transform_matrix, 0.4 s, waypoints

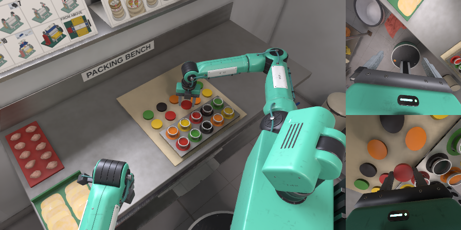R 464 -477 68, -1 4 -100, -96 -26 0, 54. L 482 134 261, 0 0 -100, 0 -100 0, 110. Base. Camera 261 348 1083, 19 -57 -80, -94 -35 3
right matrix: 0.263 -0.965 -0.009 0.464 -0.964 -0.263 0.043 -0.477 -0.044 -0.002 -0.999 0.068; gripper: 0.054
left matrix: 1.000 0.000 -0.003 0.482 0.000 -1.000 0.002 0.134 -0.003 -0.002 -1.000 0.261; gripper: 0.110
base: 0.000 0.000 0.000

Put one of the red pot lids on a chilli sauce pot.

right matrix: 0.261 -0.965 -0.035 0.405 -0.954 -0.264 0.140 -0.445 -0.145 -0.003 -0.989 0.092; gripper: 0.046
left matrix: 1.000 0.000 -0.002 0.482 0.000 -1.000 0.001 0.134 -0.002 -0.001 -1.000 0.261
base: 0.000 0.000 0.001
